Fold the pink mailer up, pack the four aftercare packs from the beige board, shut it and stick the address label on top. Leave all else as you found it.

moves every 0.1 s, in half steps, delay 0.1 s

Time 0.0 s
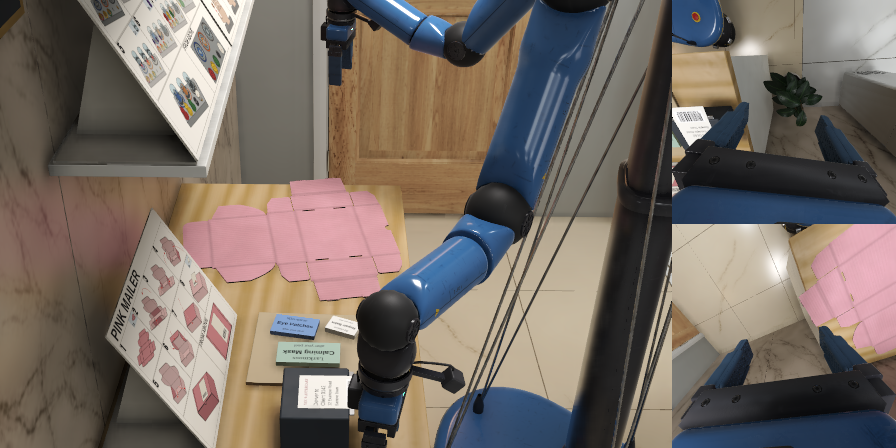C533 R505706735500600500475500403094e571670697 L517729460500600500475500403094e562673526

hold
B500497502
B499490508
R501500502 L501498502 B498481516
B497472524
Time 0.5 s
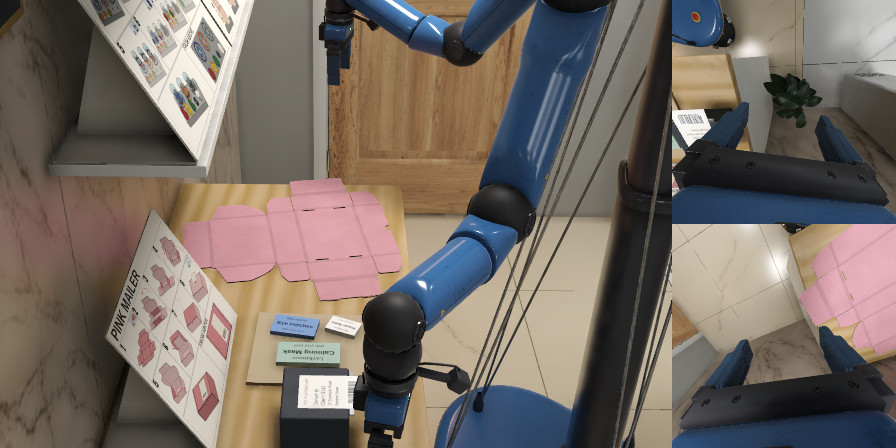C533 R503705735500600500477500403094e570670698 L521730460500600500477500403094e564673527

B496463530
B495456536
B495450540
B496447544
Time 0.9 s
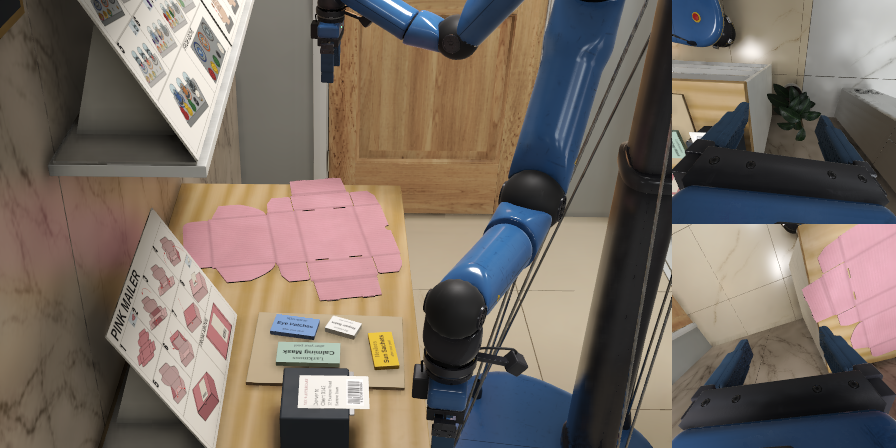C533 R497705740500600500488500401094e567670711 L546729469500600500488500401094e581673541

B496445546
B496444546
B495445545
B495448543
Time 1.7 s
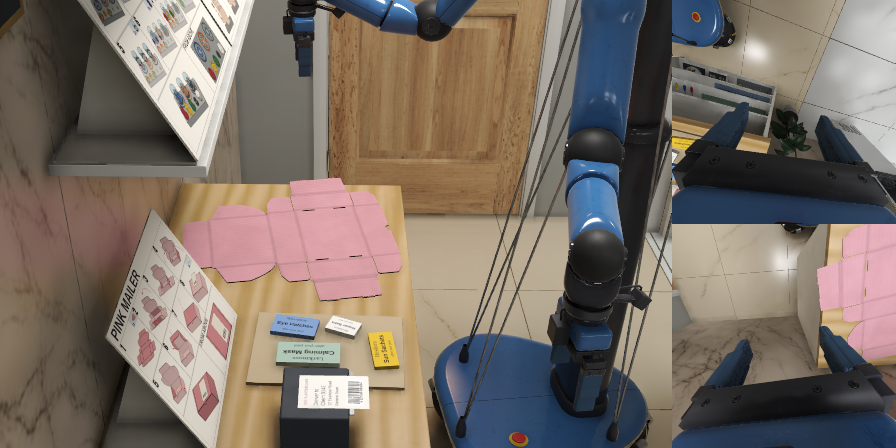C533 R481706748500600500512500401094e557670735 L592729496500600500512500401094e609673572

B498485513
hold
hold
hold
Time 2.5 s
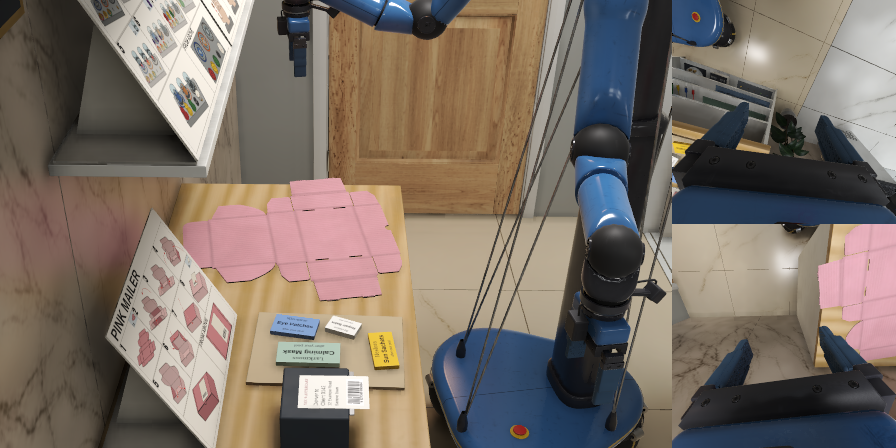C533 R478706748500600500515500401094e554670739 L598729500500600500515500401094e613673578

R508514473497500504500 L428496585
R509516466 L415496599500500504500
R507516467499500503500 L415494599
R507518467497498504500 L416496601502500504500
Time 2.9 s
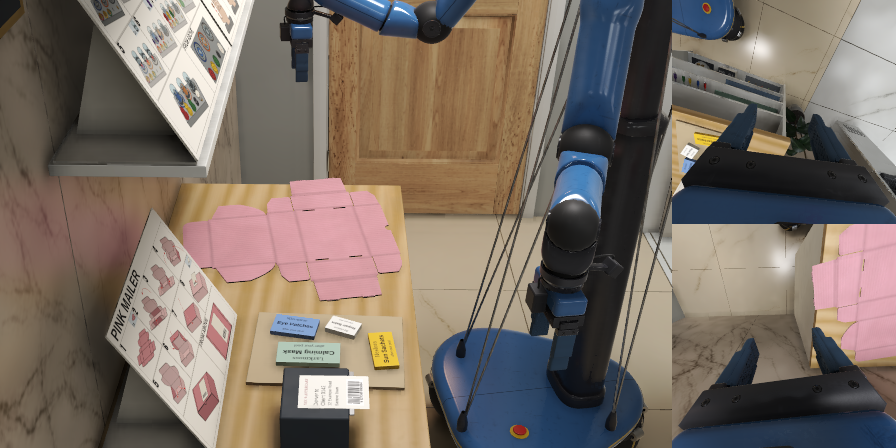C533 R480708742498600499515499401070e557672737 L583728517498600500515500401070e611679590

R508516468497498504500 L416496601503500505500
R510516467497500504500 L415496599
R510516467497500504500 L416496601503500505500
R507516467497500504500 L416494601
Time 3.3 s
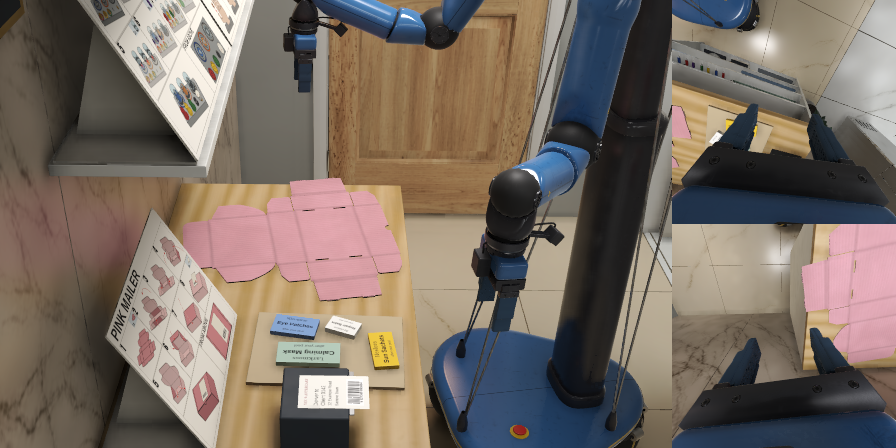C533 R482713734495600497516498401070e562675734 L562727541495600501515502401070e609684606

R507516467497500504500 L415494599502498504500
R508516468 L415496599501498506500
R508516468497498504500 L415496599501500506500
R510516467 L416494601503500505500
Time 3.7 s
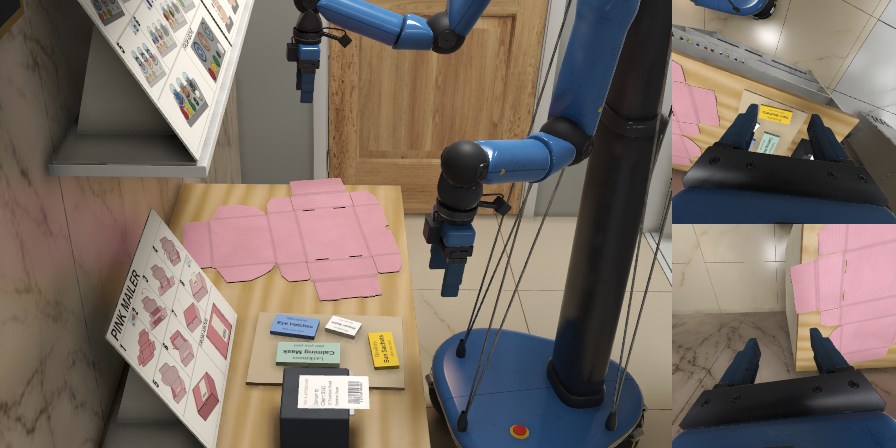C533 R483716727493600496517497401070e565677731 L544726562492600501516502401070e608685613

R510516467497500504500 L414494602503500505500
R508516468497500504500 L413494600503500505500
R507518467497500504500 L415494599503500505500
R507516467497500504500 L415494599
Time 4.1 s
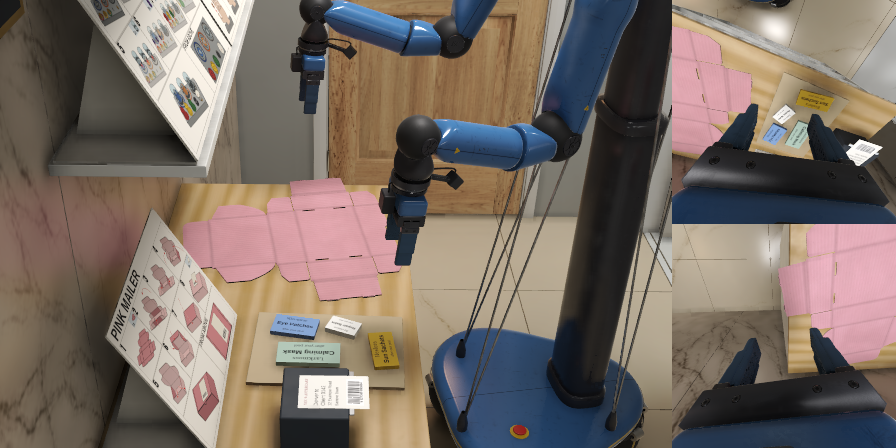C533 R485720720490599494517496402070e568679730 L527725581489599502516504401070e604684616

R508516468497500504500 L413494600503500505500
R510516467497498504500 L414494602503500505500
R509514470 L421494593501500506500
R506508481498500501500 L452496558
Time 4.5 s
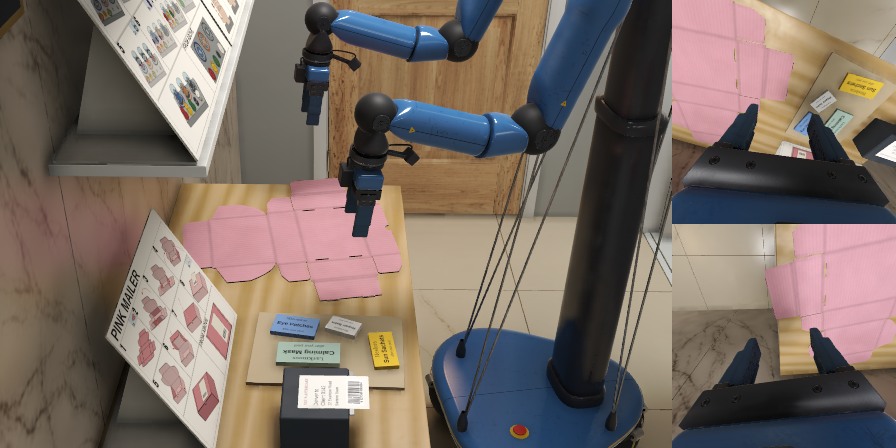C533 R487724712488599493518495402070e572680728 L507724605486599503516505401070e592681619

L484498520
L499500503
hold
hold
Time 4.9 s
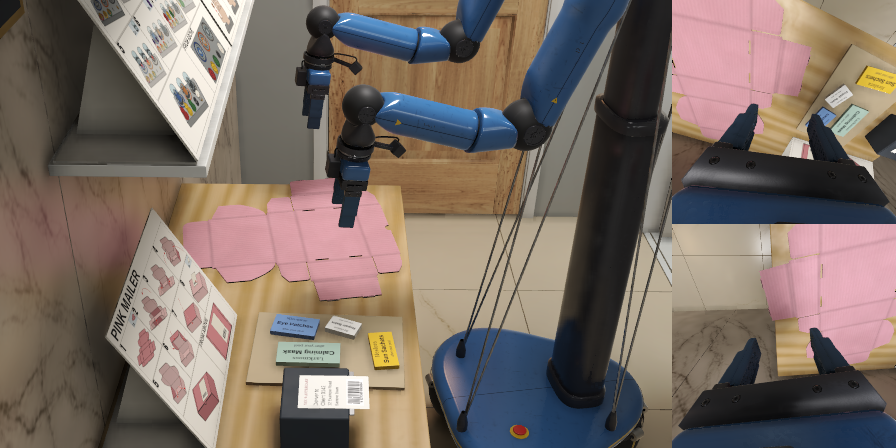C533 R487724712488599492517494402070e572680728 L505724608485599503516505401070e591681620

R500500500
R498504501 L500502500
R500514500e500514500 L500512500e500512500
R500526500e500530500 L500528500e497528499
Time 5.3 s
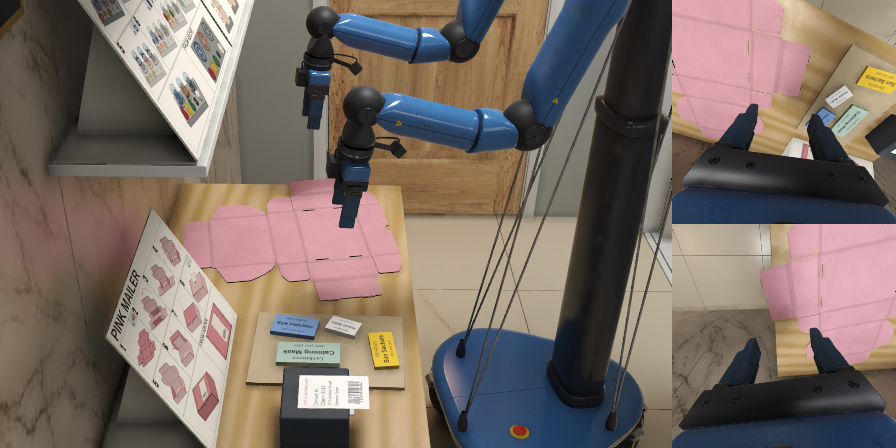C533 R487725712488599492517494402070e572680728 L505724608485599503516505401070e591681620

R502538499e502540499 L500540500e498540501
R500548500e503542501 L500548500e500542500
R500552500e503542501 L500550500e500542500
R500544500e502542499 L500544500e500540500
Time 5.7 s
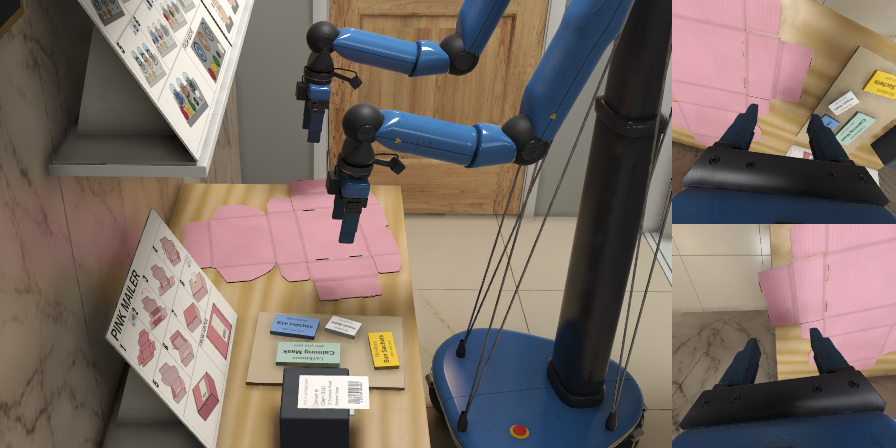C533 R487735712488599492517494402070e572688728 L505734608485599503516505401070e591689620

R500538500e500540500 L501538502e500540500
R500538500e500540500 L501538502e500540500
R500538500e500540500 L500538500e500540500
R500540500e503542501 L502540499e499540498
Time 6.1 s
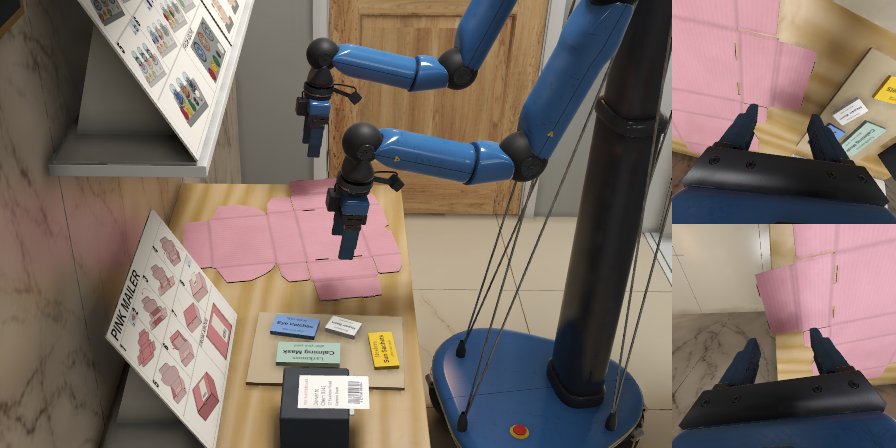C533 R487745712488599492517494402070e572699728 L505744608485599503516505401070e591700620

R500540500e503542501 L502540499e500540500
R501540502e503542501 L500540500e500540500
R501538502e500540500 L500538500e497540499
R502532499e500540500 L500532500e497540499
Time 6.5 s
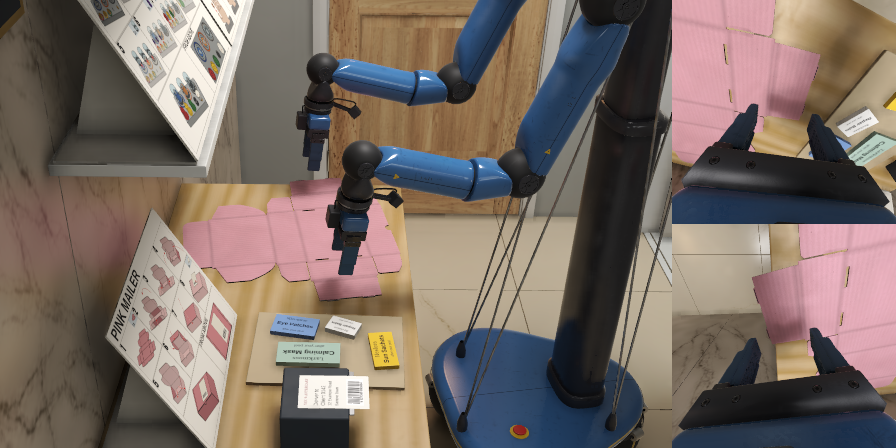C533 R487753712488599492517494402070e572706728 L505752608485599503516505401070e591707620

R500522500e499536498 L500522500e497536499
hold
R500500500
hold
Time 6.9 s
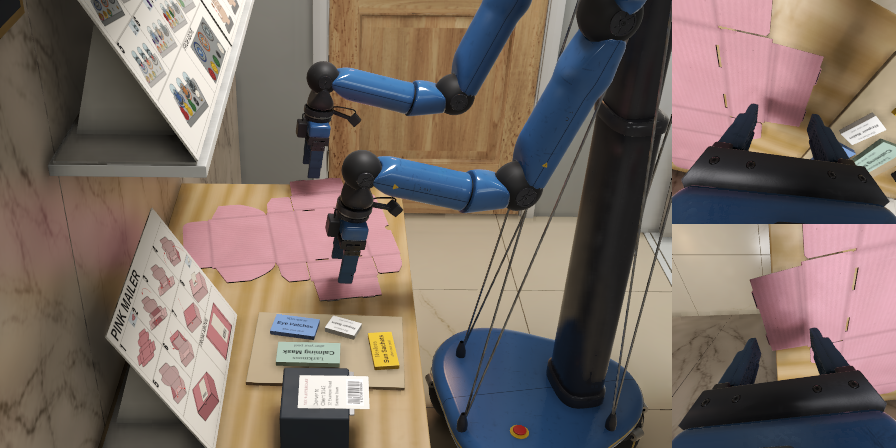C533 R487756712488599492517494402070e572713728 L505756608485599503516505401070e591714620

hold
hold
R503524496 L504524498
R505546493501500502500 L504548495
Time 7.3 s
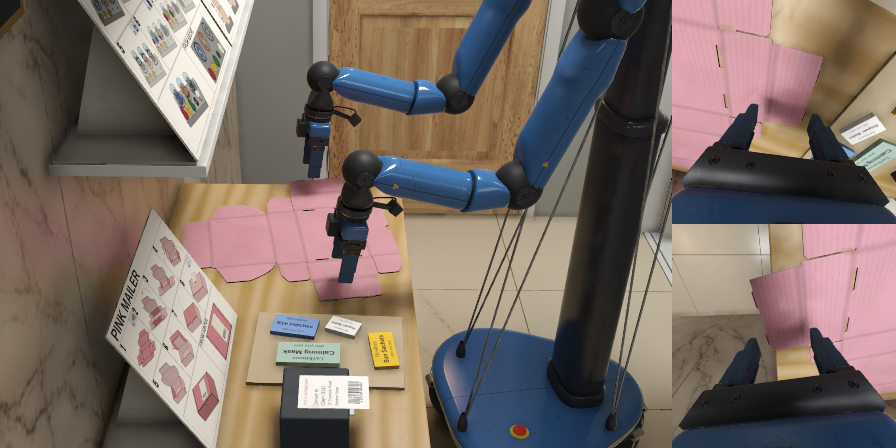C533 R487759711488599492517494402070e572713727 L505758608485599503516505401070e591714620

R503546494 L503548496
R501532497 L502534499502500499500
R502522499 L502524499
R503518501 L500518500
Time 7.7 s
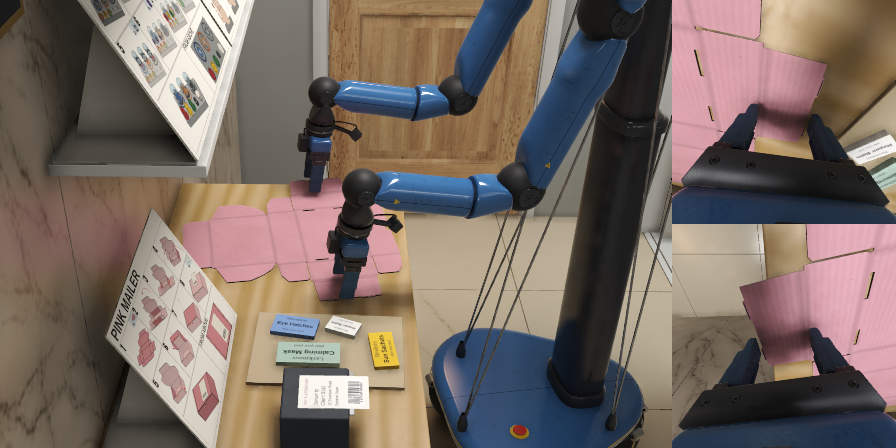C533 R488766711487599492517495402070e574713727 L506766607486599504516506402070e592714620

R500510500
hold
hold
R501502490 L499506510
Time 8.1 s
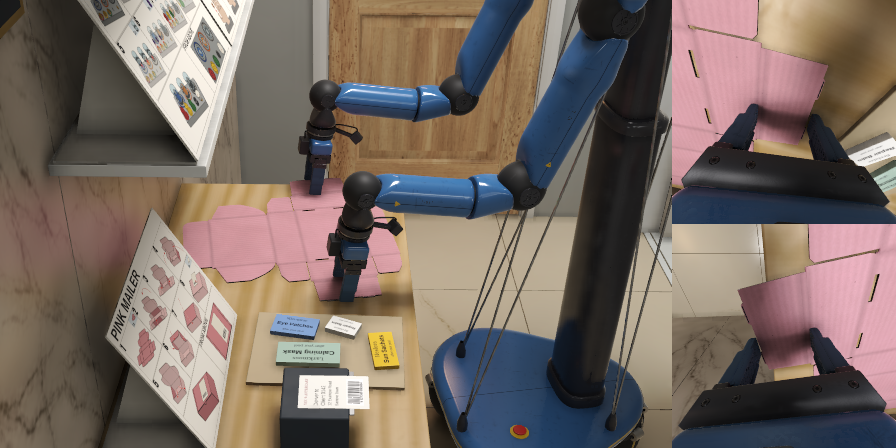C533 R488767711487599492517495402070e574713727 L506767607486599503516505401070e592714620

R502500483 L497502515
R502498487 L497498515
R500492488 L497492515
R502482487 L499482514
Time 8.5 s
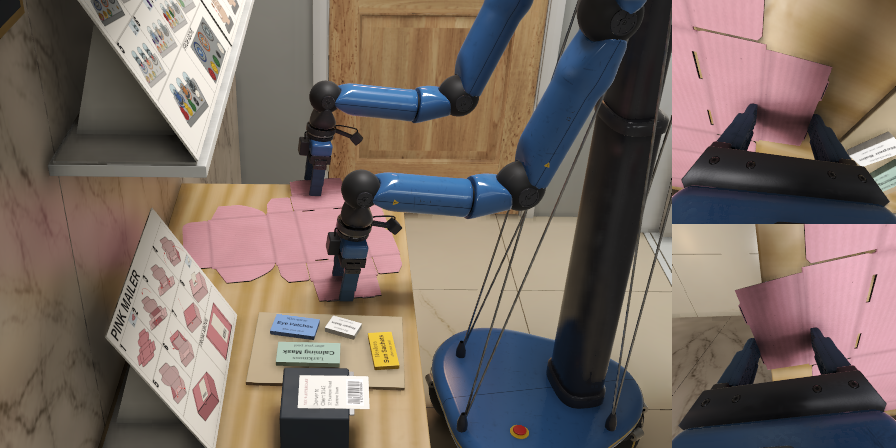C533 R488767709487599494517496402073e574714727 L505767608486599502516504401073e592714620

R503472485 L498474517
R505466479 L498468522
R505464472 L497464527
R507466467 L495466532
